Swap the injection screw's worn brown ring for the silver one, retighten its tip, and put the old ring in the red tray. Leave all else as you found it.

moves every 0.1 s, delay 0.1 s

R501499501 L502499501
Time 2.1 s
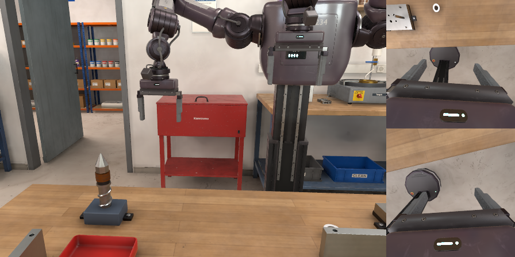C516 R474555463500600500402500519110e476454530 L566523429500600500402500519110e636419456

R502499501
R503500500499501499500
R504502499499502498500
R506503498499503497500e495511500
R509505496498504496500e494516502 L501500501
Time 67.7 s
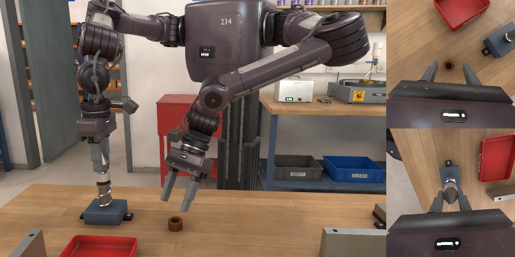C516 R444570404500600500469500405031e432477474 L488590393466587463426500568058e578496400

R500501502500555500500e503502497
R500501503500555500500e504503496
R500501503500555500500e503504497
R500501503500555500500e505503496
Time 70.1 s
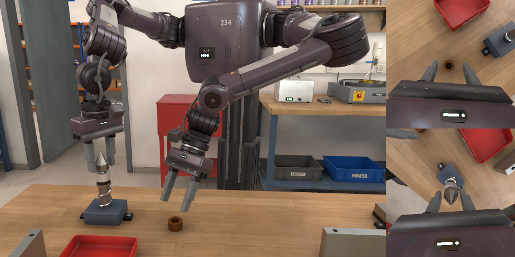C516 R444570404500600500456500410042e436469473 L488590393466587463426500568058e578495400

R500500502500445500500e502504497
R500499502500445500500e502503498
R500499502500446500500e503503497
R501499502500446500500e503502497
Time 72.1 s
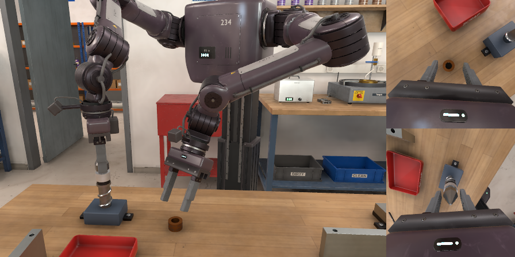C516 R445570404500600500458500591042e440463472 L488590393466587463426500568058e578495400

R500499502500484500500
R500499502500496500500
hold
R499500502500501500460
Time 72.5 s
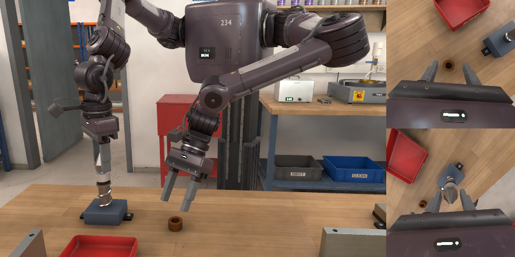C516 R445570404500600500438500579042e444459471 L488590393466587463426500568058e578495400

R499499502500501500460
R500499502500500500460
hold
R501499502500500500464
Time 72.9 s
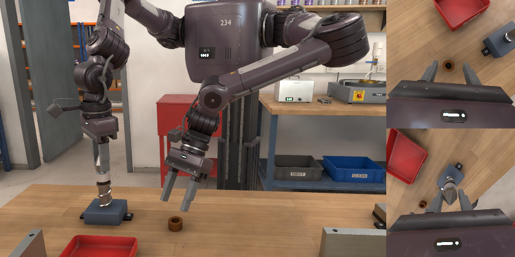C516 R444570404500600500439500579032e444459471 L488590393466587463426500568058e578495400

hold
hold
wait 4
R500499502500523500500
R500499502500547500500
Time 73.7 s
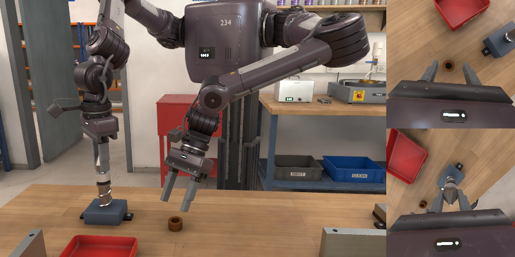C516 R444570404500600500450500587031e443460471 L488590393466587463426500568058e578495400

R501499502499555500500e488520500
R501499502499554500500e485527501
R500499502500554500500
R500499502500554500500
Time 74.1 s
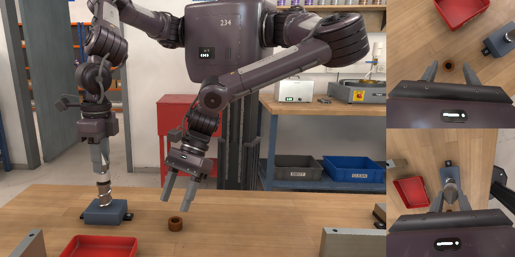C516 R444570404500600501531499595031e436469472 L488590393466587463427500568058e578495400

R500499502499555500500
R500499502499555500500
R500499502500554500500
R500499502500554501500
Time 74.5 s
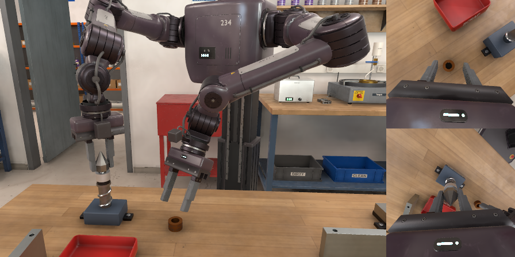C516 R444570404500600500587499550031e434473473 L488590393466587463426500568058e578495400

R500499502500555501500
R500499502500555501500e502503498
R500499502500554501500
R500499502500554501500e503502497
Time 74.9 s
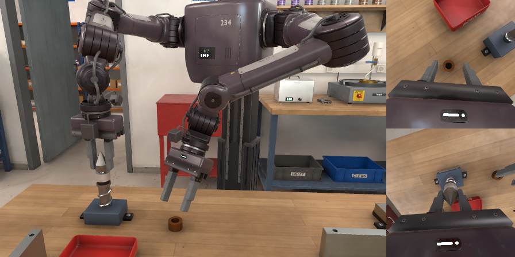C516 R444570404501600500595500469031e433477474 L488590393466587463426500568058e578495400

R500499502500555501500e505500496
R500499502500555501500e505499496
R500499502500554501500e505499496
R500499502500554501500e503502497
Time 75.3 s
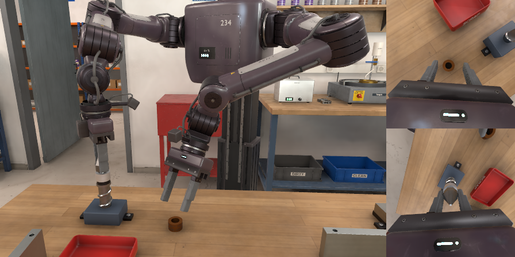C516 R445570404501600500540500408031e432478474 L488590393466587463427500568058e578496400

R500499502500555501500e505501496
R500499503501555500500
R500499503500554500500e503503497
R500499503500555500500e506498495
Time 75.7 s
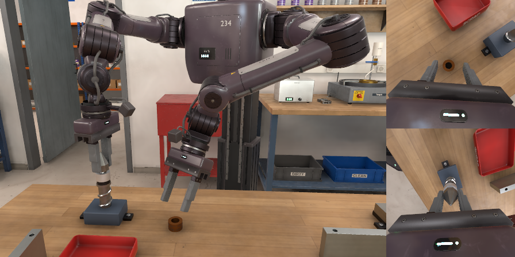C516 R444570404500600500450500414031e432478474 L488590393466587463426500568058e578495400

R500499503500555500500e506500495
R500499503500555500500e505502496
R500499503500554500500e503503497
R500499503500554500500e503503497
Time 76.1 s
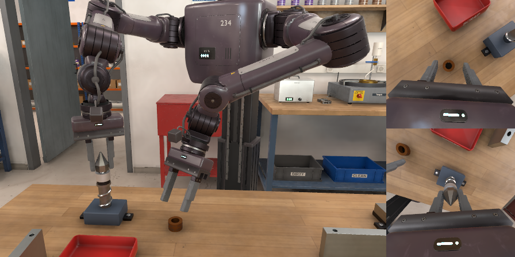C516 R444570404500600500402500479031e432478474 L488590393466587463426500568058e578495400

R500499503500555500500e505500496
R500499503500555500500
R500499503500555500500
R500499503500551500511
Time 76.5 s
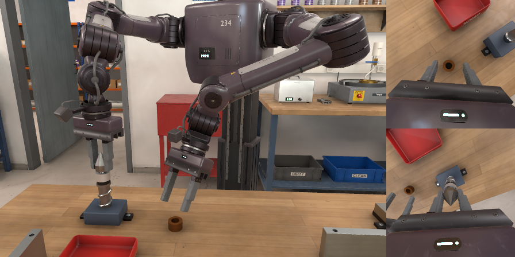C516 R444570404500600500414500550031e432478474 L488590393466587463427500568058e578496400

R500499503500531500500
R500499503500511500500
hold
R501499501500495500500
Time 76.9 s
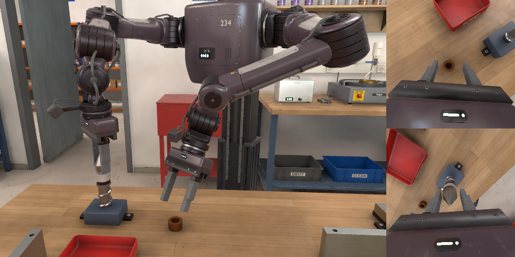C516 R444570404500600500440500580042e431482474 L488590393466587463427500568058e578496400

R501500501500476500500e505493496
R501500501500456500500
R501499501500447500500
R501499502500445500500
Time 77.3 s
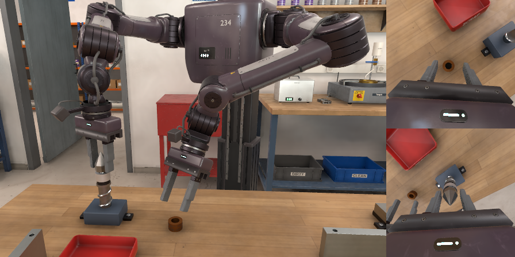C516 R444571404500600500410500545042e432479474 L488590393466587463426500568058e578496400

R500499502500445500500e507488496
R500499502500446500500
R500498501500446500500
R501499501500446500500e509489495
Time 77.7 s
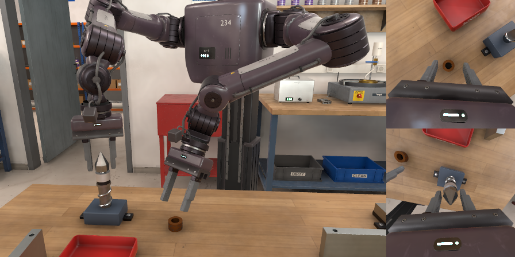C516 R444570404500600500407500463042e434474473 L488590393466587463426500568058e578496400

R500500502500446500500
R500499502500446500500e505497497
R500499502500445500500e503502497
R500499501500445500500e503503497
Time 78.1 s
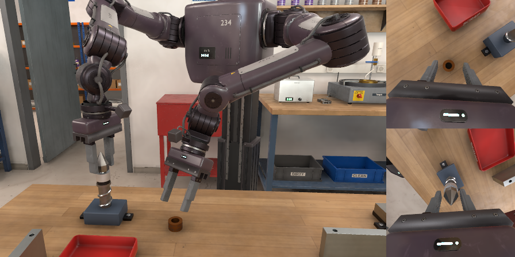C516 R444570404500600500475500403042e436469473 L488590393466587463427500568058e578495400

R500499501500446500500e503503497
R501499502500446500500e503502497
R501499502500445500500e503501497
R500500502500445500500e503502497
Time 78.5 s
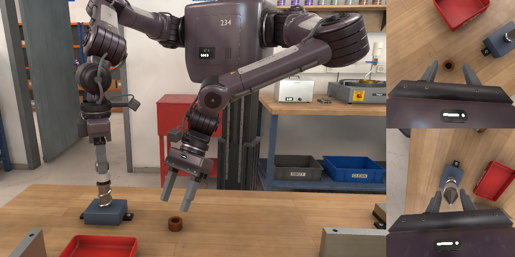C516 R444570404500600500555500417042e436469473 L488590393466587463426500568058e578495400

R500500502500446500500e502505497
R500499501500446500500e502506497
R500499501500445500500e503503497
R500499502500445500500e503502497
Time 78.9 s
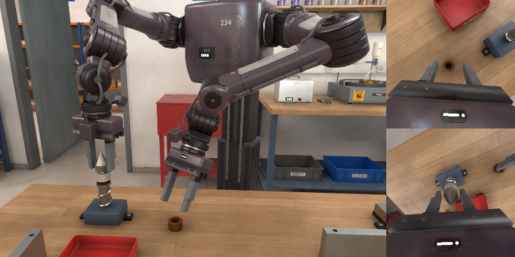C516 R444571404500600500599500485042e436470473 L488590393466587463427500568058e578496400

R501499502500446500500e503502497
R501499502500446500500e503502497
R500499502500445500500e503502497
R500499502500445500500e503502497
